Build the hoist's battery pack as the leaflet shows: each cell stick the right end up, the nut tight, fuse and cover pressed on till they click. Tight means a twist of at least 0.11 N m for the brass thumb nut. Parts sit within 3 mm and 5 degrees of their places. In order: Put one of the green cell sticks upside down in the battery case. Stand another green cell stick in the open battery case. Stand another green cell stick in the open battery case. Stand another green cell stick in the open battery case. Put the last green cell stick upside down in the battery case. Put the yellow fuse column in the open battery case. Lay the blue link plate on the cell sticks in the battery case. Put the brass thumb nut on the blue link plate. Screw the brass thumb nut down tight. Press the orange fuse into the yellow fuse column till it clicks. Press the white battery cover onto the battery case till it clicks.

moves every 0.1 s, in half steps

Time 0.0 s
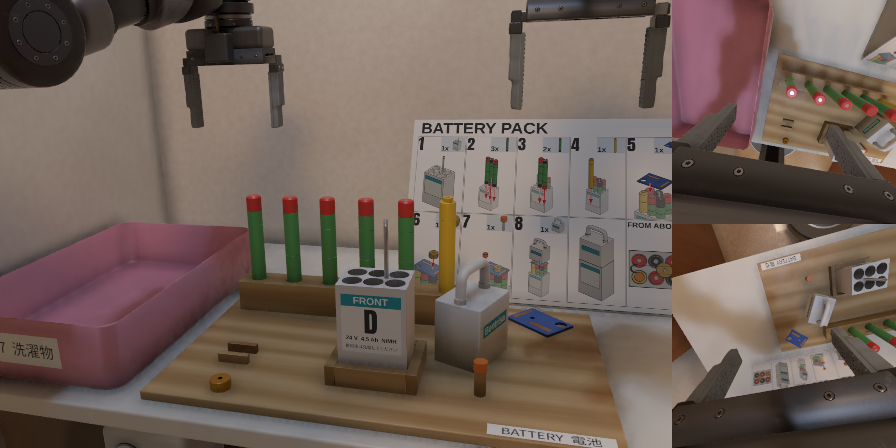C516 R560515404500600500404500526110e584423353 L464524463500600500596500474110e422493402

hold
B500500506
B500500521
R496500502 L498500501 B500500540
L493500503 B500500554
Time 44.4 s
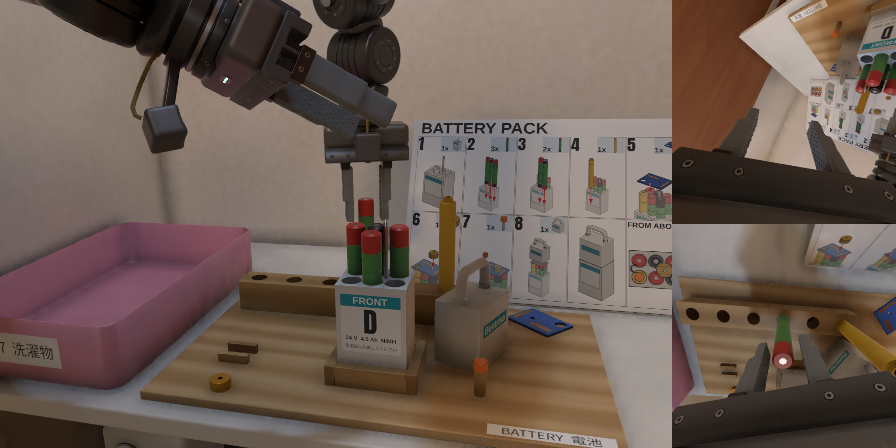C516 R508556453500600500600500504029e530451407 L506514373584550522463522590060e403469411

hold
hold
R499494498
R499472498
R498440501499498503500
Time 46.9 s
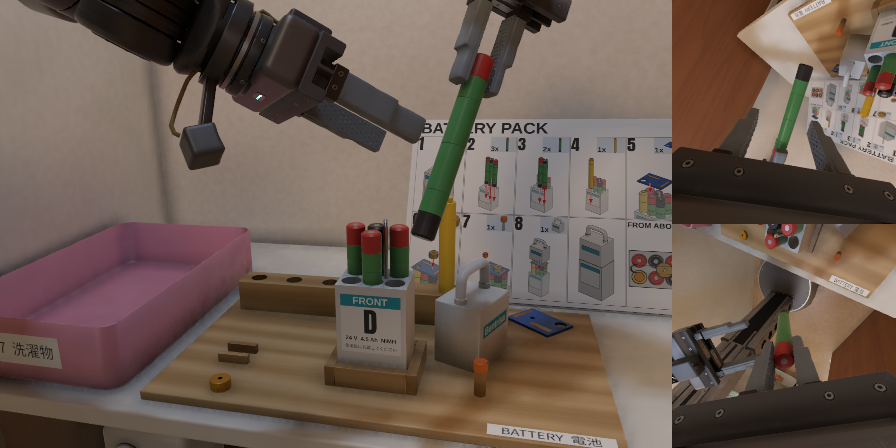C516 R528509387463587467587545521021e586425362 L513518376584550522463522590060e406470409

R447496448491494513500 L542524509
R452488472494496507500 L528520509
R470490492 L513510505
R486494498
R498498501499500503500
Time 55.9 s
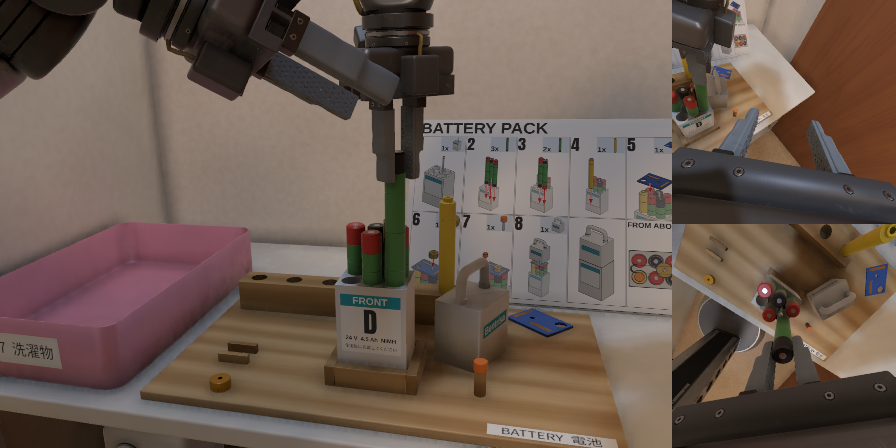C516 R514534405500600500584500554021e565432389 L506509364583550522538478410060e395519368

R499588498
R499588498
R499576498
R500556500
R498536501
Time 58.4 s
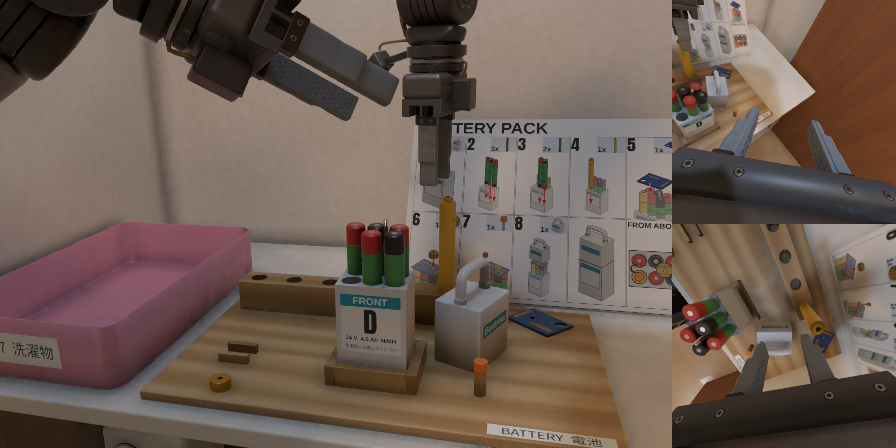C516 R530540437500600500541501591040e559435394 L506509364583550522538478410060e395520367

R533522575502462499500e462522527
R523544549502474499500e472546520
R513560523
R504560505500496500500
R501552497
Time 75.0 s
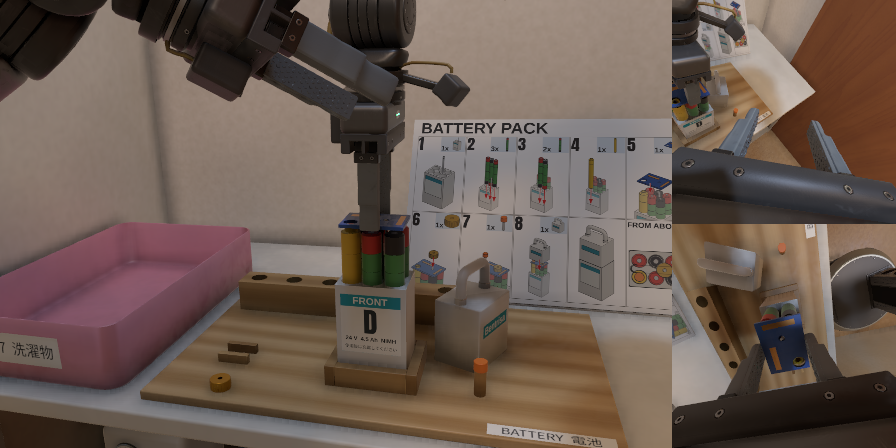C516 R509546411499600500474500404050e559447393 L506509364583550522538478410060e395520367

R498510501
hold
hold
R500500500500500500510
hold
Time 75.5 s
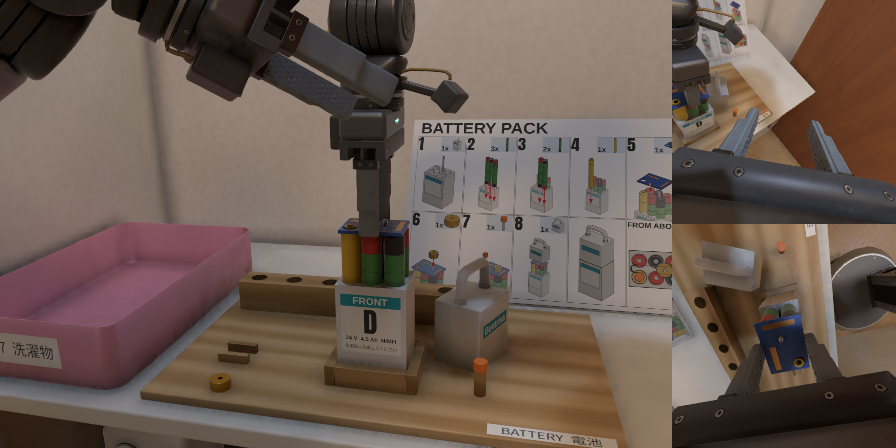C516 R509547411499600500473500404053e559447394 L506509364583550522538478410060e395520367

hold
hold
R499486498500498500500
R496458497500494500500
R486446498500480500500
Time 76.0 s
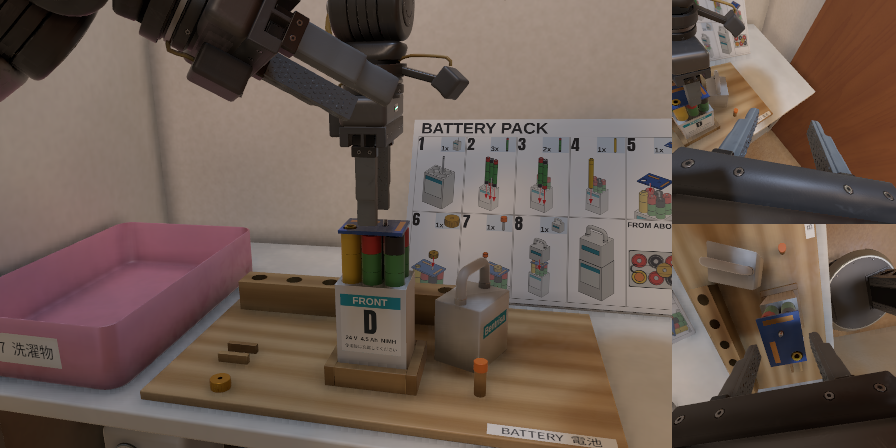C516 R508542411499600500476500403060e559445393 L506509364583550522538478410060e395520367

R467460496500458500500
R453482493500438500500e460482528
R448496493500430500500e454486530
R446504494500428500500e450496530
R444508493500428500500
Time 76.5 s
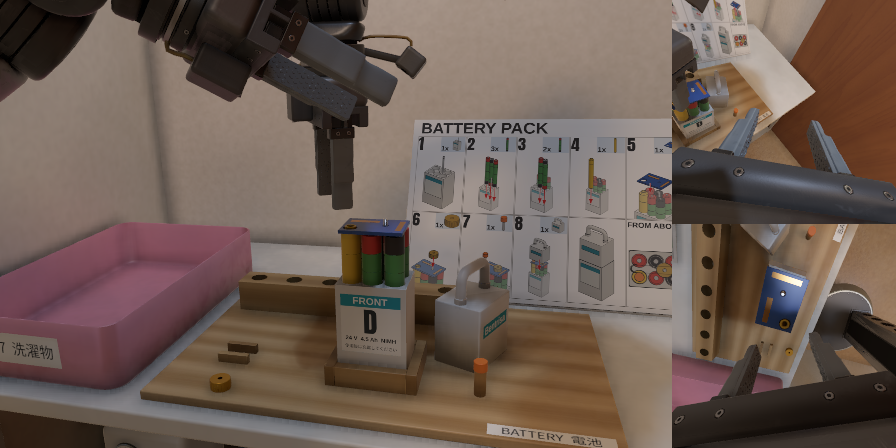C516 R496539410499600500531500405060e551441400 L505509364583550522538478410060e395521367

R445518491502428499500
R442530490502428499500
R438552489500428500500
R434574491500432500500
R432590492500436500500e420564518
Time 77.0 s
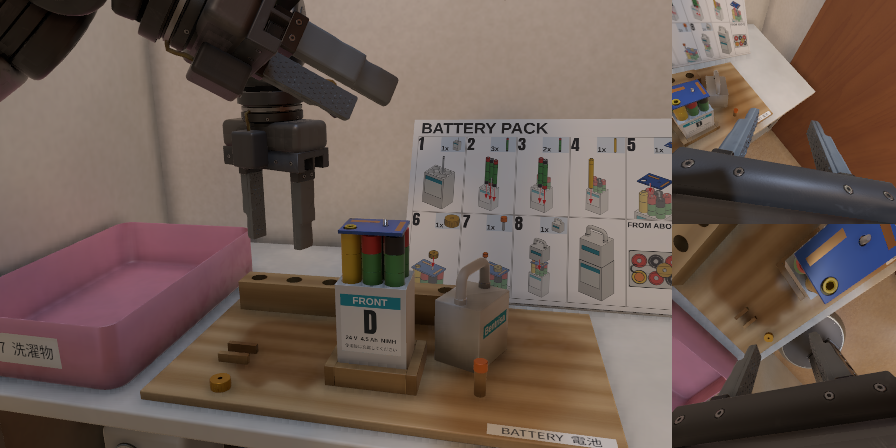C516 R481552407500600500581500441060e535449406 L506509364583550522538478410060e396521367

R434598491500436500500e416566513
R434596491503438501500
R438592489503442501500
R447576491500450500500
R462558494500462500500
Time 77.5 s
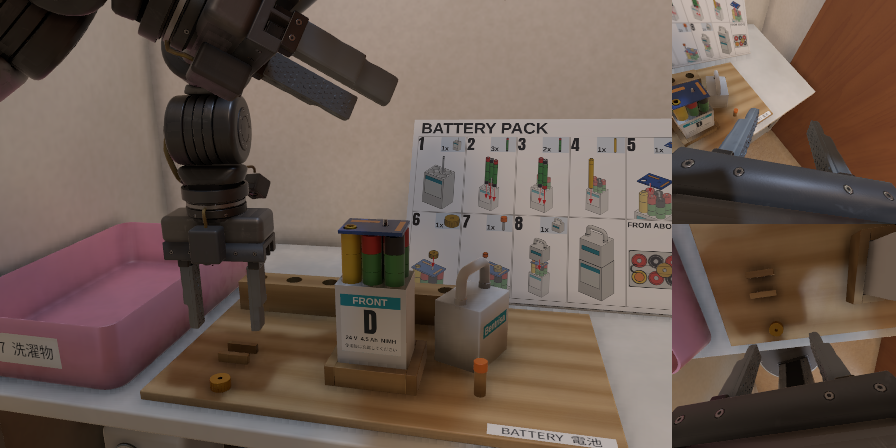C516 R465574405500600499599500487060e515465408 L506509364583550522538478410060e396521367

R477532498501478502500
R491514500
hold
R502500499502500499500
hold
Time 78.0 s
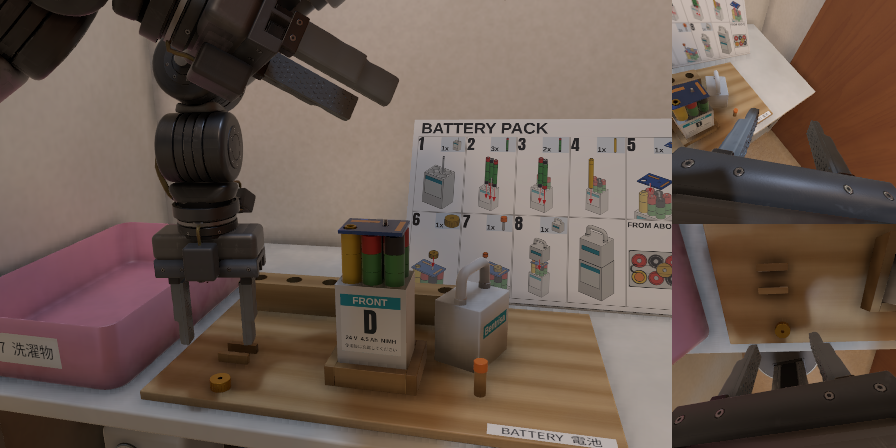C516 R464577405500600500600500493060e511468407 L506509364583550522538478410060e396521367

R499500498500500500500
R498502501500500500480
R498520501
R498540501
R497552499e497550479
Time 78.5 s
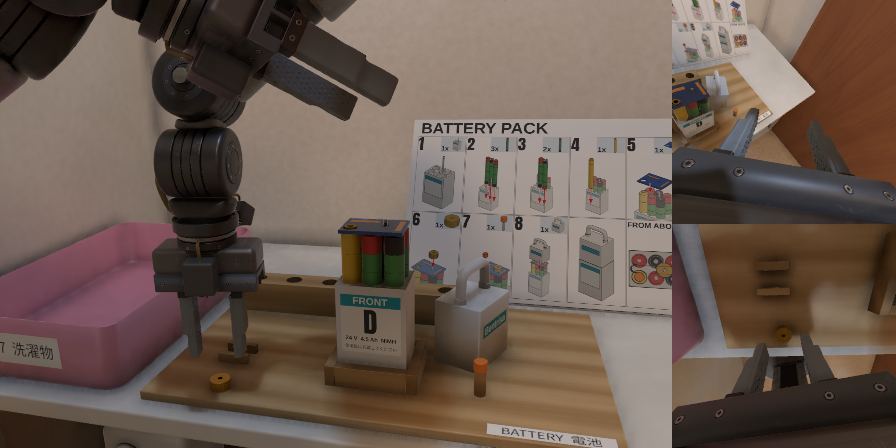C516 R463582405500600500600500493040e510471406 L506509364583550522538478410060e396521367

R497552499e496550478
R500544500
R500530500
R500516500
hold
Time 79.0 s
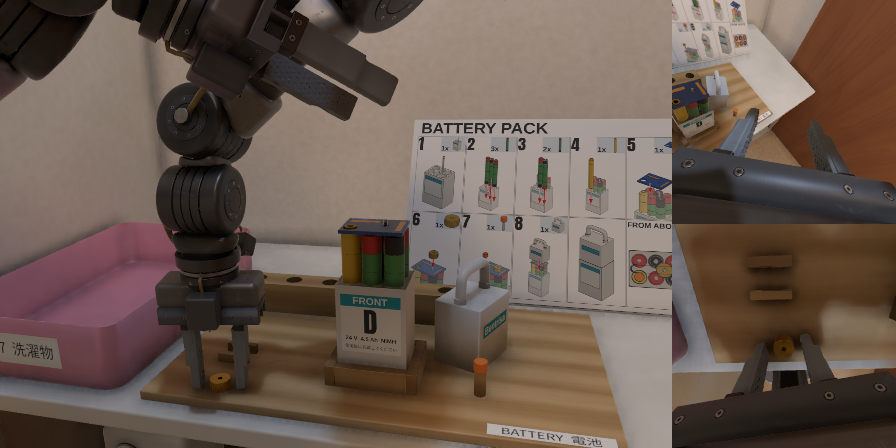C516 R463591405500600500600500493040e509480402 L506509364583550522538478410060e395520367

R498500501
hold
hold
R500500500498500501494
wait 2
R500498500502500499494
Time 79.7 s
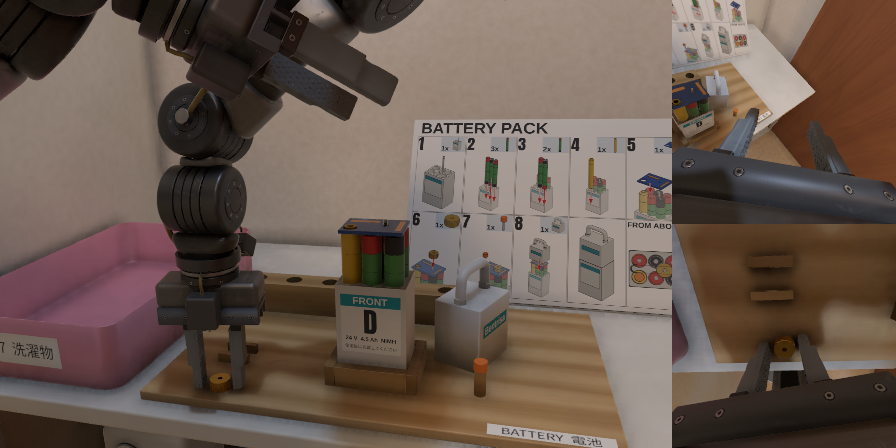C516 R463591405499600500600501493029e509480402 L506509364583550522538478410060e395520367

hold
R500500500500500500494
hold
R500500500500500500494
hold
R500500500500500500494
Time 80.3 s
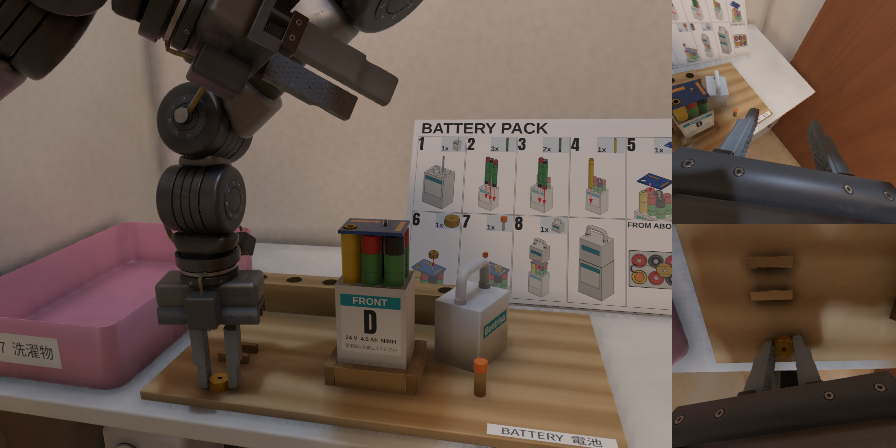C516 R463591405500600500600500493023e509480402 L506509364583550522538478410060e395520367

R500486500
R502462499500498500500
R510440502500484500500
R526430503500462500500
R537426505500444500500
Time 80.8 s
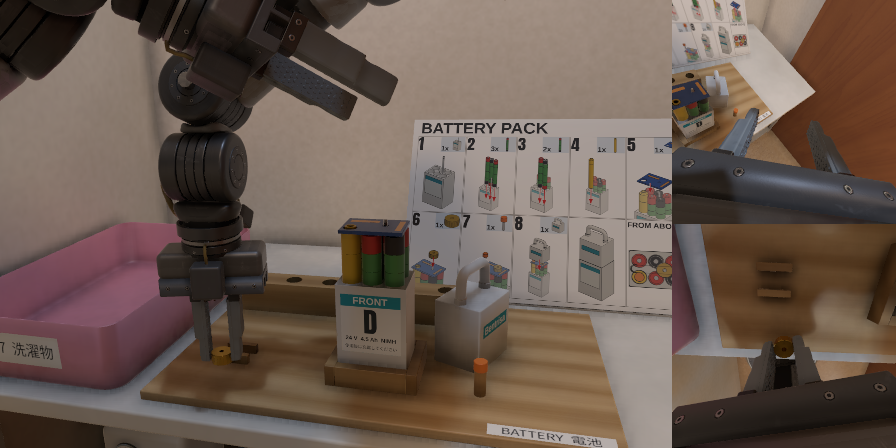C516 R465580406500600501600500505023e513472405 L506509364583550522538478410060e395520367

R544428504499434498500
R546432503497432499500e547440511
R546432505498432501500e551444505
R544432504500432500500e548438504
R545432506500432500500e541430503
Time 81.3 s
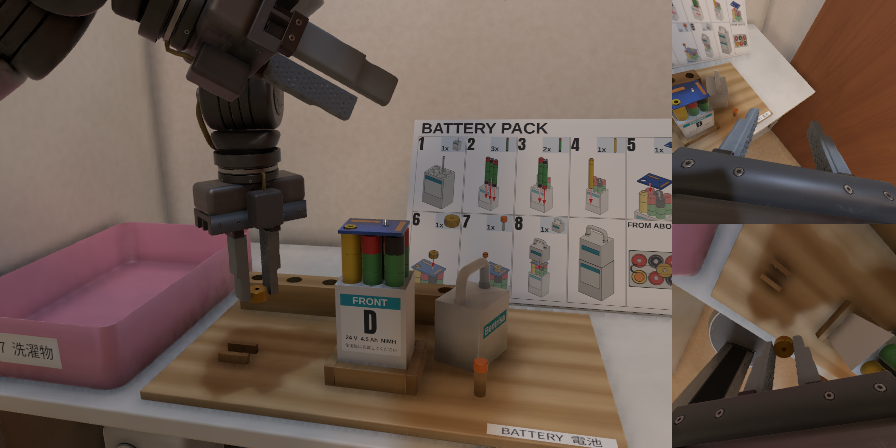C516 R476562407500600500580500560023e525455408 L506509364583550522538478410060e395520367

R544432504500432500500
R545432506500432500500e549438492
R545432506499432498500e556450487
R545432506499432498500e550448485
R545432506500432500500e545438483
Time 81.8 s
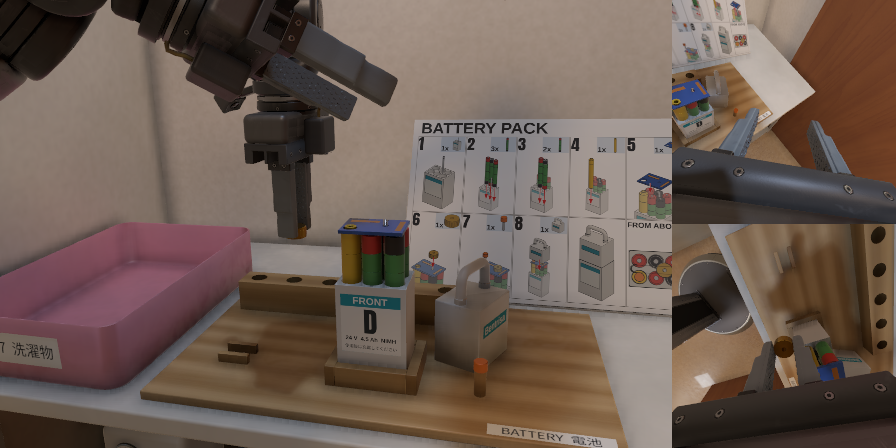C516 R488545408500600500531500595023e537439406 L506509364583550522538478410060e395520367

R545434506500432500500
R546442505500432500500
R549454506500430500500
R554470506500432500500e552486469
R556484507499430498500e555498467 Le500502500
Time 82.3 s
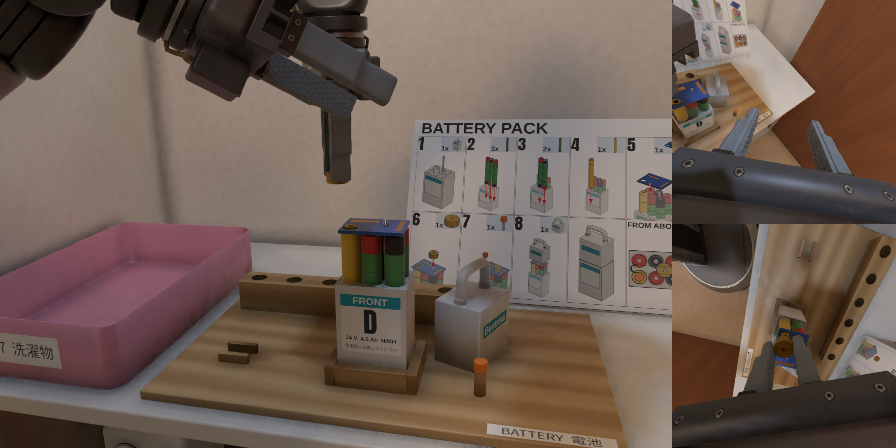C516 R500532409499600500472499596023e550427400 L505509364583550522538478410060e395520367

R556494507499434498500
R552500507500442500500
R539510504500456500500
R523522502500472500500
R510524502500486500500
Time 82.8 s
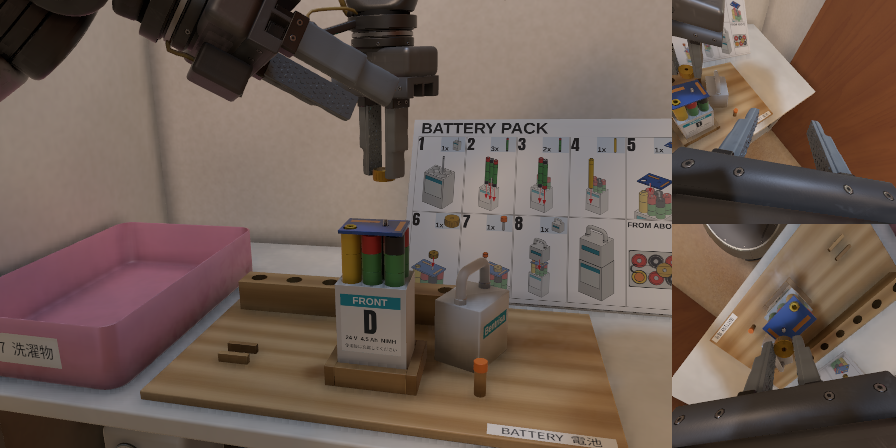C516 R511533410500600500433500574023e559429394 L506509364583550522538478410060e395520367

R503514501500494500500
hold
hold
hold
hold
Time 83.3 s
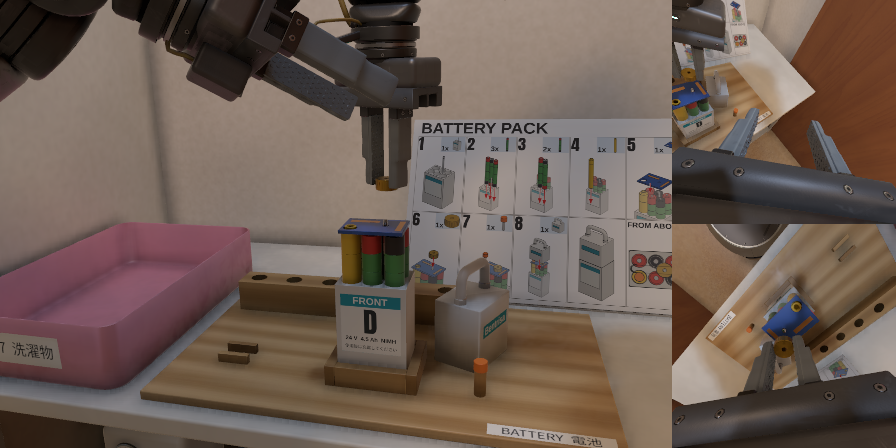C516 R512535411499600500431500572023e559430394 L506509364583550522538478410060e395520367

R499520498
R497540499
R497544499
R498532501
R500524500
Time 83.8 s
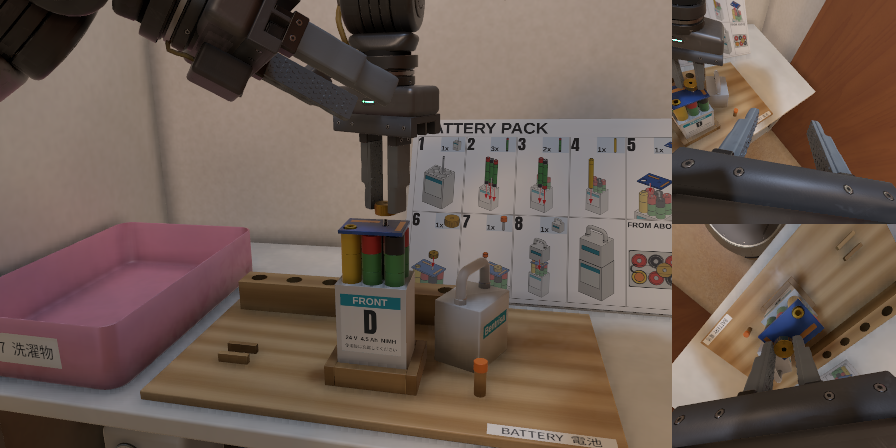C516 R512542411500600500431500572023e558436395 L506509364583550522538478410060e395520367

R499518498
R499510498
hold
hold
R500506500500550500500
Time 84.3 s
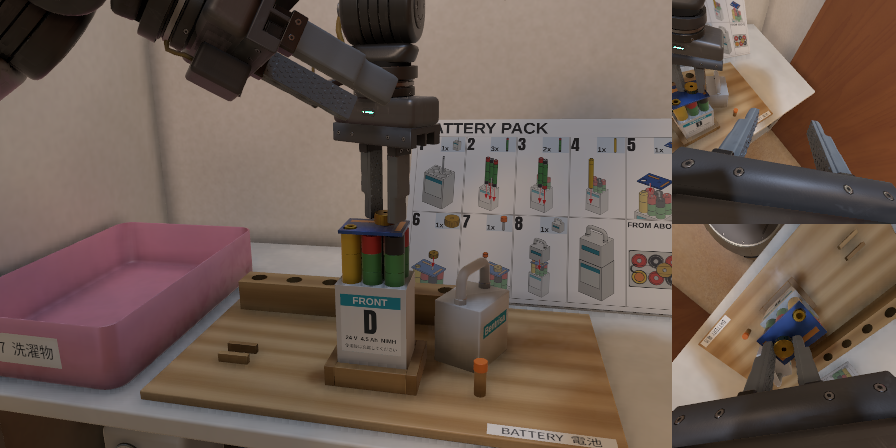C516 R511544410500600500431500572023e558437395 L506509364583550522538478410060e395520367

R500506500500600500500e513532490
R500506500500626500500
R500506500500628500500
R500504500500628500500
R500504500500628500500
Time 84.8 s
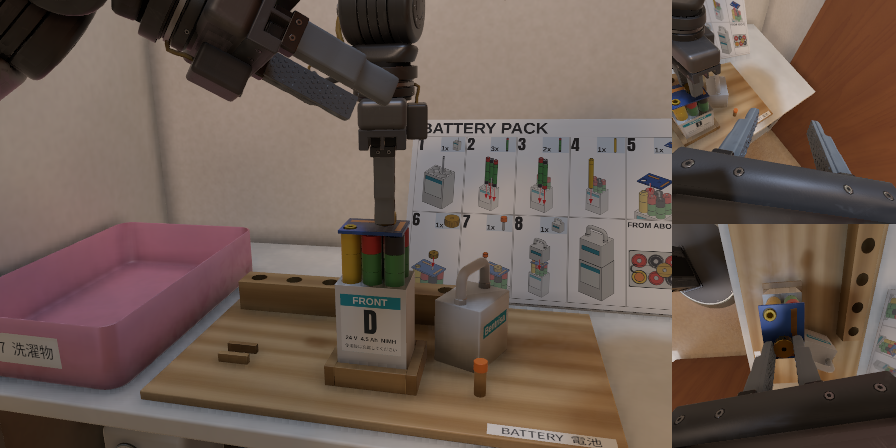C516 R511544410500600500522500598023e560443393 L506509364583550522538478410060e395520367

R500504500500630500500e505514496
R500504500500630500500
R500504500500630500500
R500504500500628500500e505514496
R500504500500628500500e502504499
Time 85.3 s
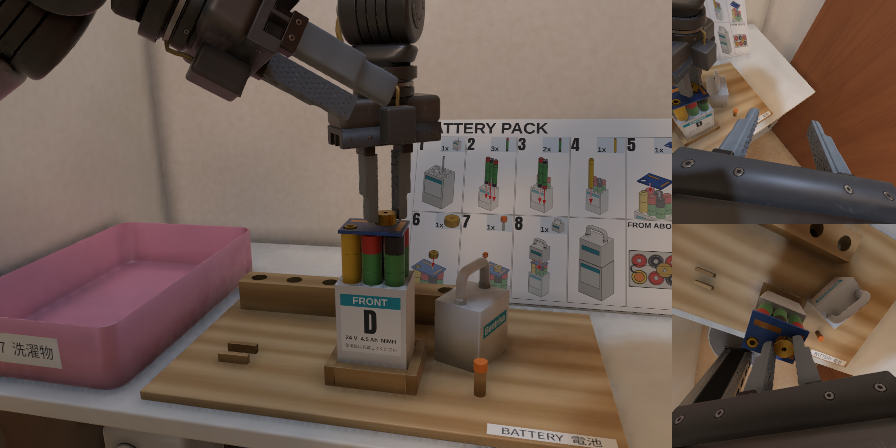C516 R511544411500600500597500523023e561446392 L506509364583550522538478410060e395520367

R499504498500628500500
R499504498500630500500
R499504498499628503500e504514494
R499504498499630503500
R499504498500628500500
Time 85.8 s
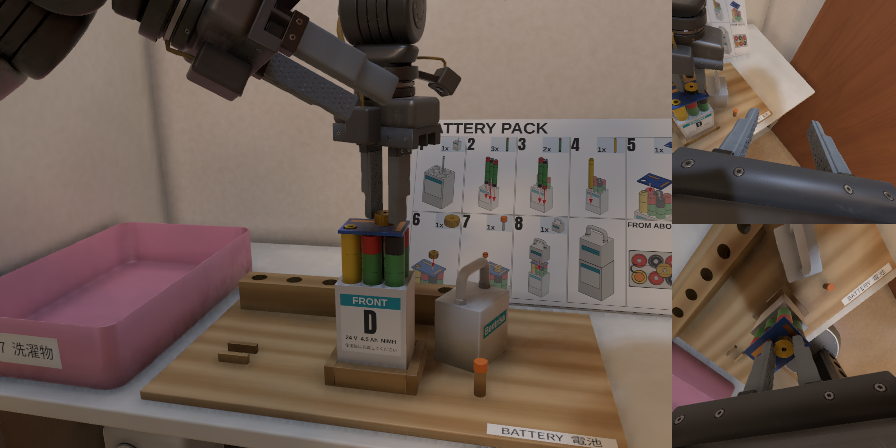C516 R512545410500600500563500422023e562448391 L506509364583550522538478410060e395520367

R500504500500628500500
R500504500500628500500e505510496
R500504500500628500500
R500504500500628500500e498504501
R500504500498628501500
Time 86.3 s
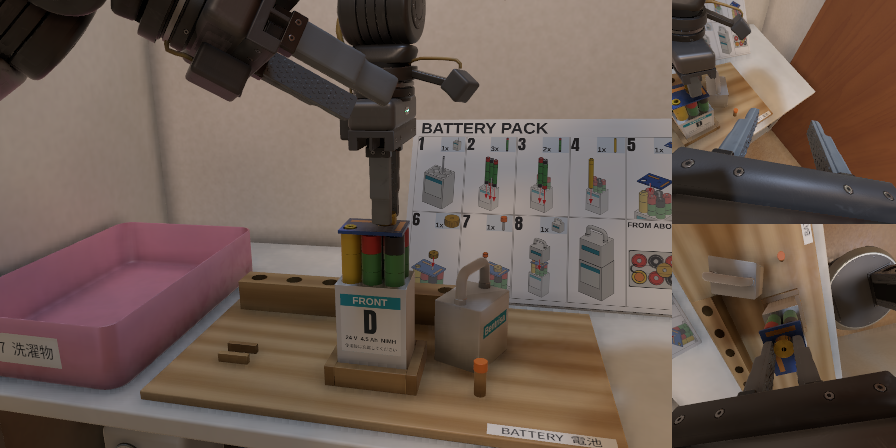C516 R512545410500600500458500409023e563451390 L506509364583550522538478410060e395520367

R500504500500630500500e500502500
R500504500500628500500e499492503
R500504500500620500500
R500504500500580500500
hold
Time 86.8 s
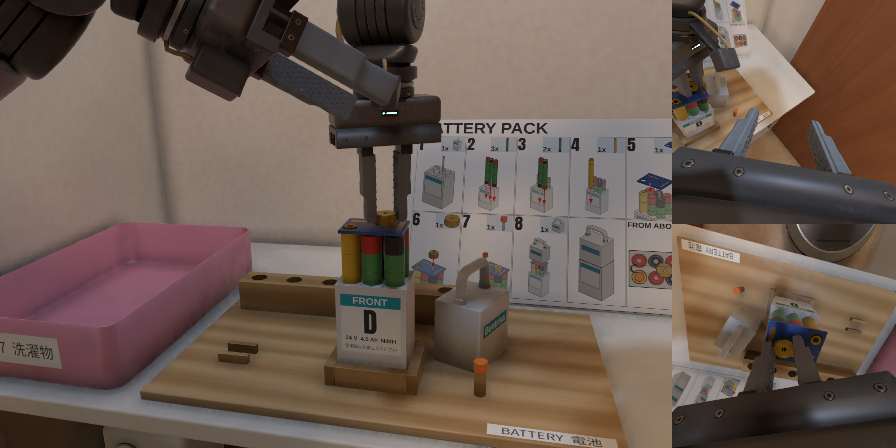C516 R511545410500600500401500486023e563451390 L505509364583550522538478410060e395520367

hold
hold
R500504500500500500510
R500504500500500500509
hold
hold
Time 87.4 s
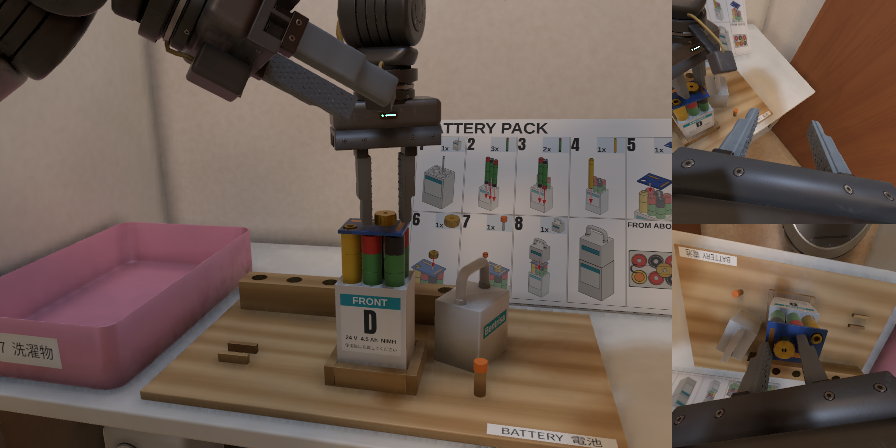C516 R512545410500600500401500488032e563451390 L506509364583550522538478410060e395520367

R499498498500474500500
R499496498500426500500e501488502
R500496500500390500500
R498498501500376500500e498482505
R498500501500372500500
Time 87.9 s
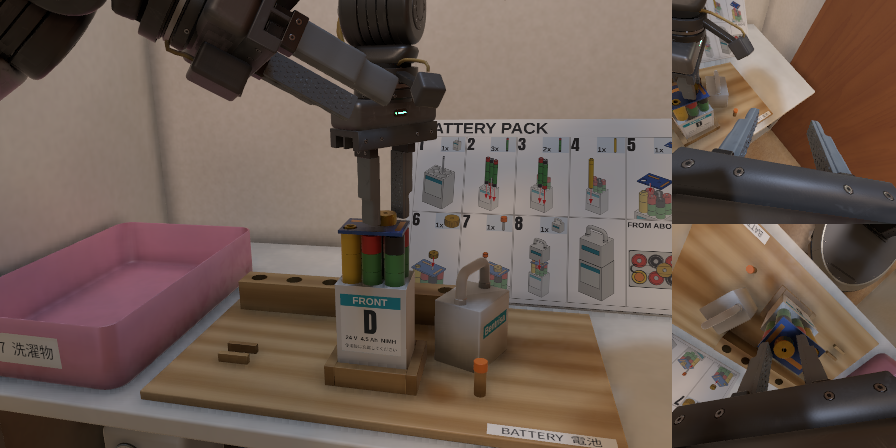C516 R512545410500600500428500430032e562449391 L506509364583550522538478410060e395520367

R500500500500372500500
R500498500500374500500e494482507
R500498500500372500500 Le500500500
R500500500500372500500
R500500500500372500500
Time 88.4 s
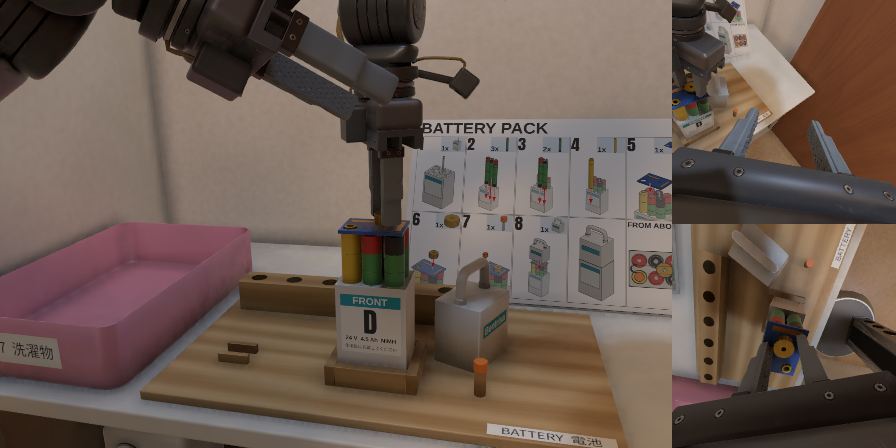C516 R512545410500600500532500405032e561445392 L506509364583550522538478410060e395520367

R500500500500374500500
R500498500500372500500e494484505
R500500500500374500500 Le500502500
R498500501501372502500
R499500498500374500500e495486504
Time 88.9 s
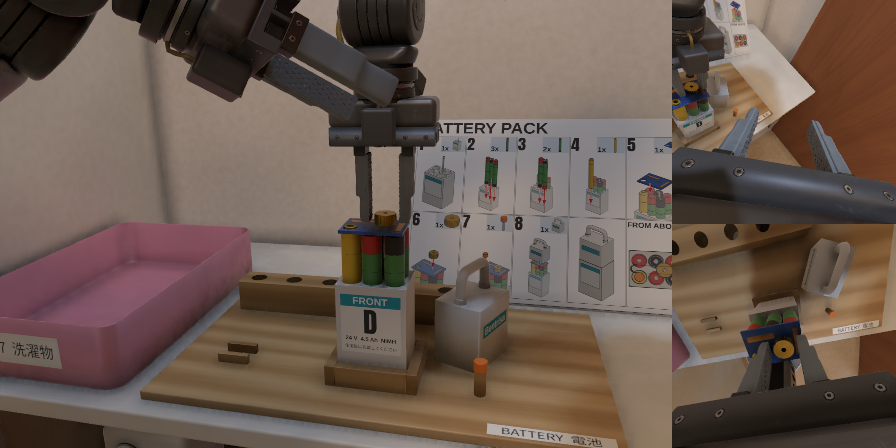C516 R512545410500600500597500476032e560442393 L506509364583550522538478410060e395520367

R500498500502374499500
R500500500500374500500
R500500500500372500500
R500500500500372500500e502500499
R499500498500372500500
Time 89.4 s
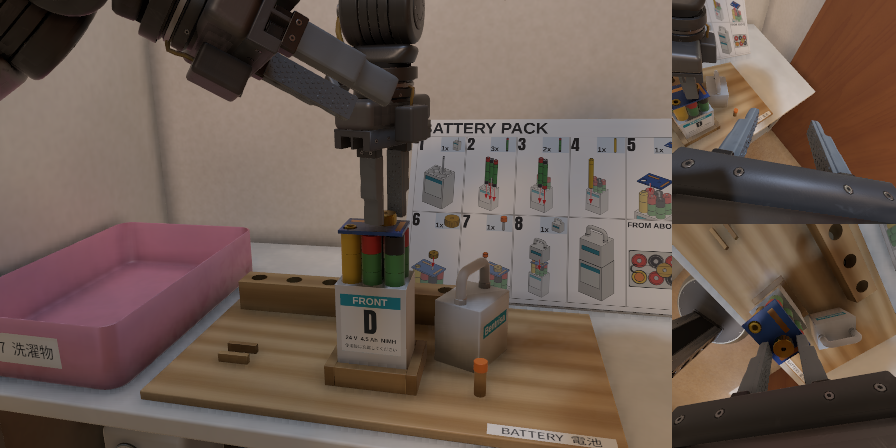C516 R511545411500600500556500583032e558440394 L506509364583550522538478410060e395520367

R499500498500372500500
R498498501500374500500e502498499
R500500500500374500500
R500500500500374500500
R500500500500400500500
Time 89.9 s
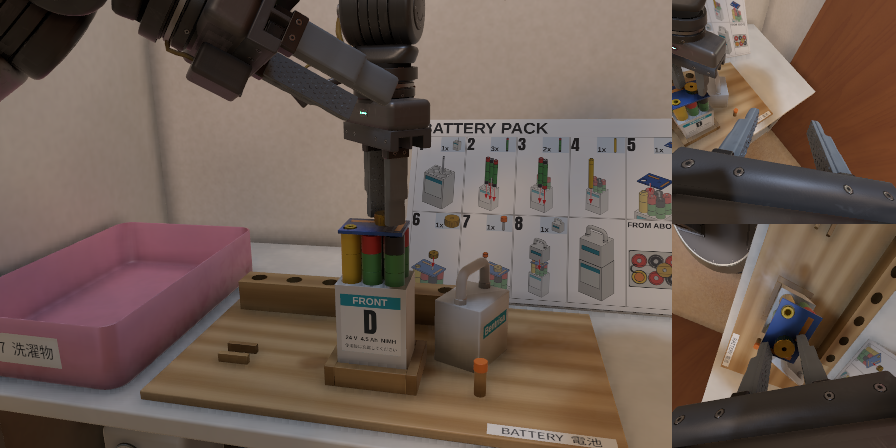C516 R511545410500600500450500587032e558439395 L506509364583550522538478410060e395520367

R500500500500446500500
R500500500
hold
hold
R500500500500500500494
hold
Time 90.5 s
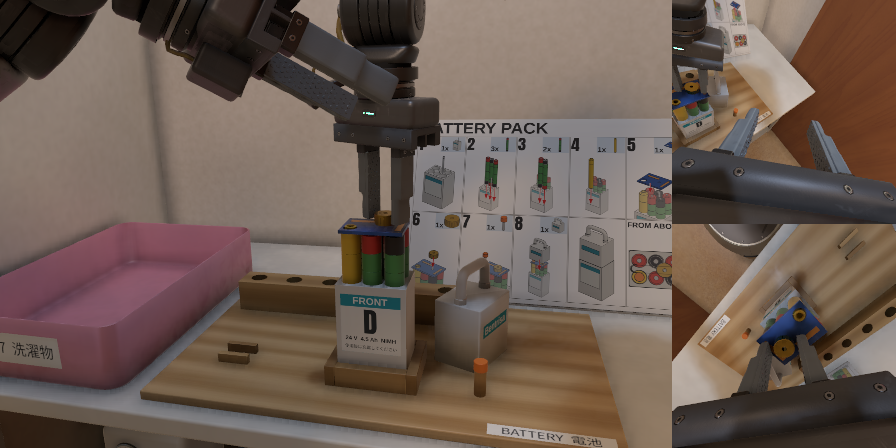C516 R512545410500600500431500572032e558438395 L506509364583550522538478410060e395520367

hold
R499500498500500500494
hold
R499500498500500500494
hold
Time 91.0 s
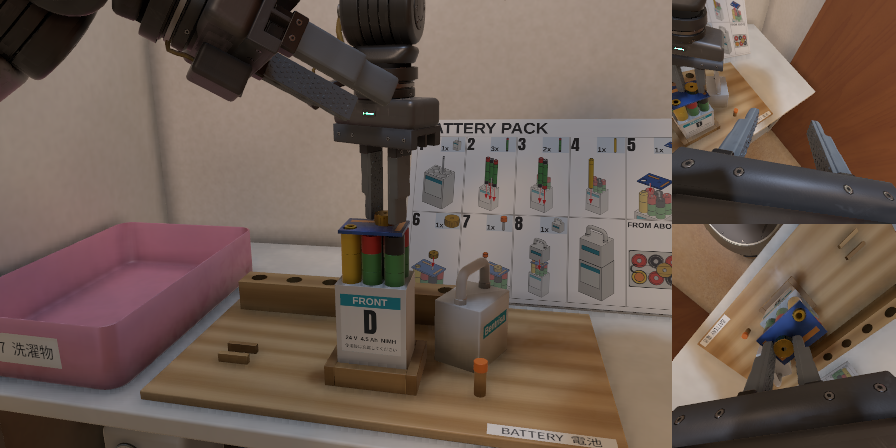C516 R512545410500600500431500572023e558438395 L506509364583550522538478410060e395520367

R499500498500500500494
R500500500500528500500
R500500500500574500500
R499500498500612500500
R499500498500624500500
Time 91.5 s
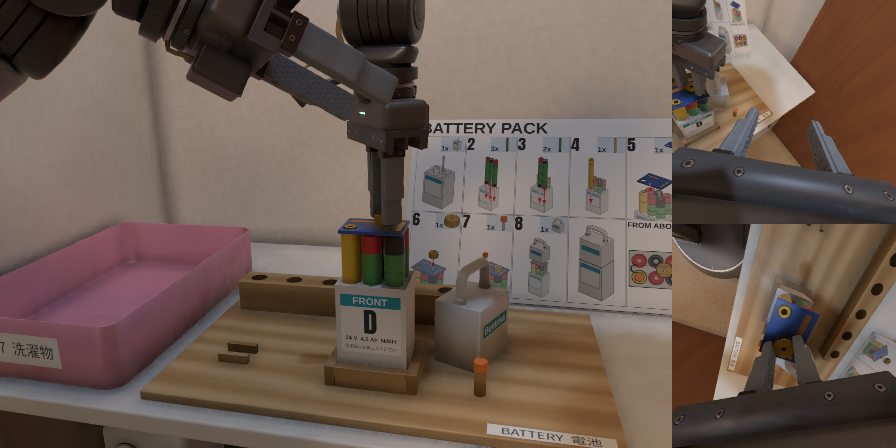C516 R512545410500600500479500598023e559440394 L506509364583550522538478410060e395520367

R500500500498626501500e506512495
R500500500498626501500
R500500500500628500500
R500500500500628500500
R500500500500626500500e503512496
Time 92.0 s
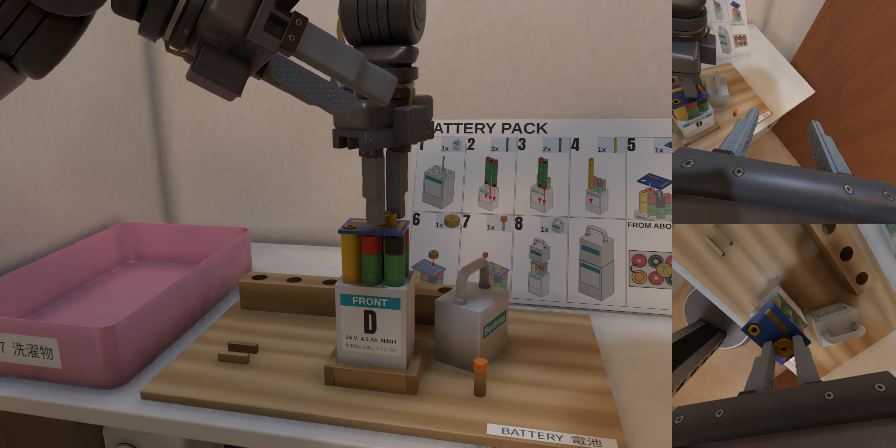C516 R512545410500600500578500562023e561445392 L506509364583550522538478410060e395520367

R500500500500626500500
R500500500500628500500
R500500500500628500500
R500500500500628500500e505510496
R500500500500626500500
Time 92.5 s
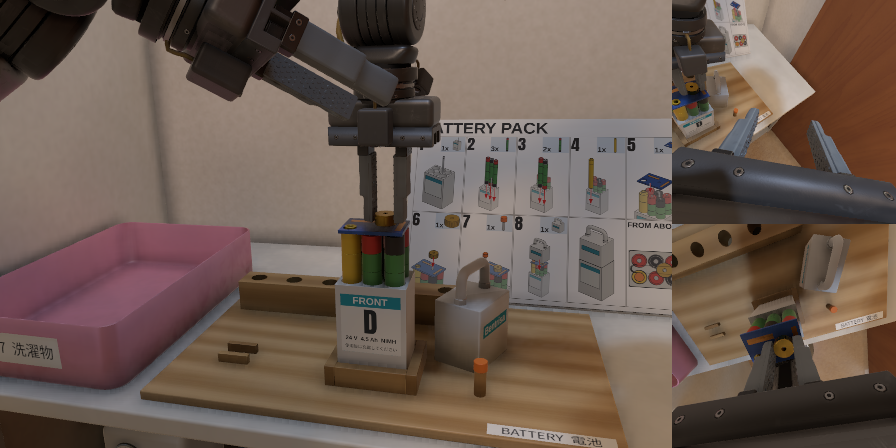C516 R511545410500600500590500456023e562448391 L506509364583550522538478410060e395520367

R500500500500626500500
R500498500500628500500e505508496
R500498500500628500500
R500498500500628500500
R500498500500626500500
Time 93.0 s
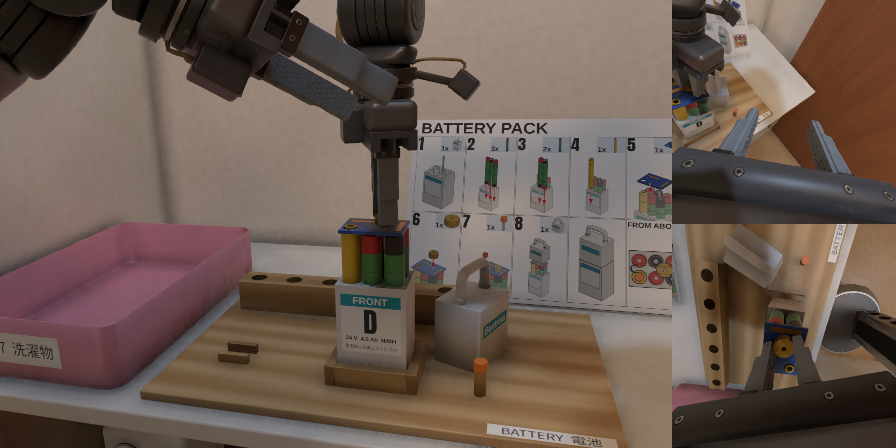C516 R511545410500600500500500400023e562451390 L506509364583550522538478410060e395520367

R500498500500626500500e501492502
R500498500500628500500
R500498500500628500500e502498499
R500498500500626500500
R500498500500626500500e503506496
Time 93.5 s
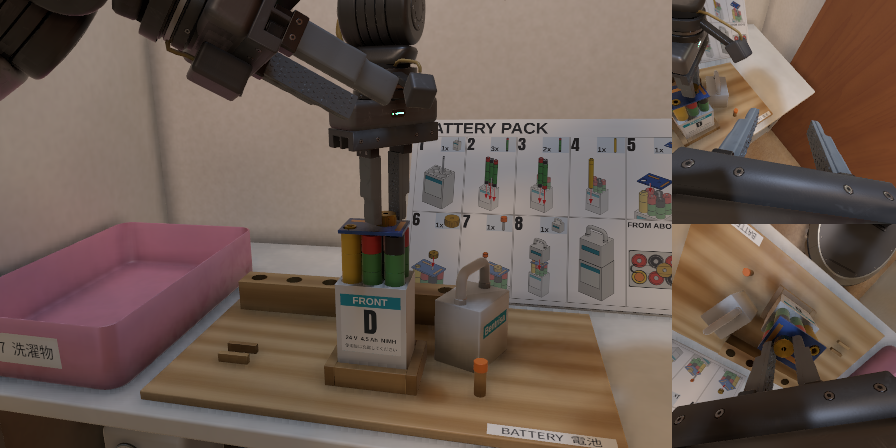C516 R511545411500600500411500455023e563452390 L506509364583550522538478410060e395520367

R499498498500600500500
R499498498500554500500
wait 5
R499496498
hold
hold
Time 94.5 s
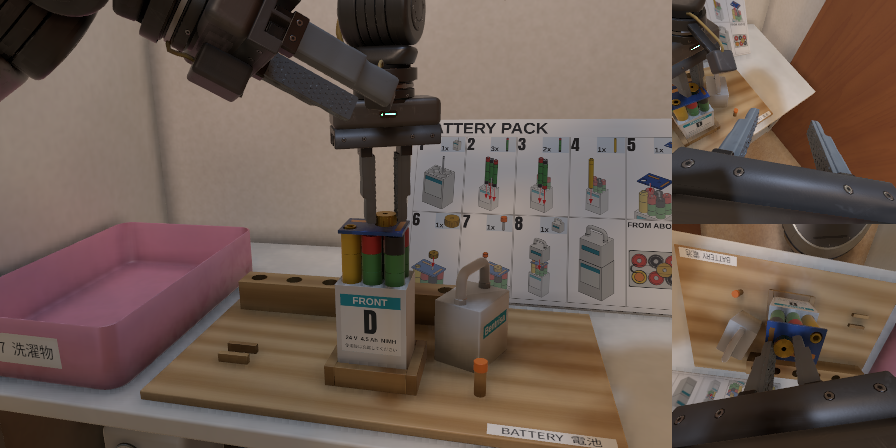C516 R511545411500600500401500489023e563453390 L506509364583550522538478410060e395520367

R499496498500500500510
hold
hold
R499498498
R499500498500474500500
